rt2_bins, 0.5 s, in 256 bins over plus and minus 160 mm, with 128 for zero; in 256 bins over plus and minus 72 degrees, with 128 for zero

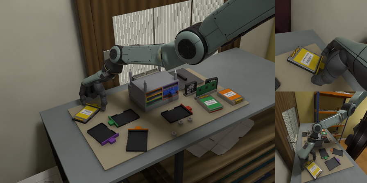R 654 438 26, -13 13 -98, 72 70 0, 55, tips 19 6 148, 19 107 150, 8 52 90, -14 48 80. Base. Camera -286 491 654, 82 -22 -53, -29 -96 -6

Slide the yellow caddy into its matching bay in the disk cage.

0 128 128 128 128 128 128 185 129 151 126 129 105 126 128 127 125 128 128 126 128 128 128
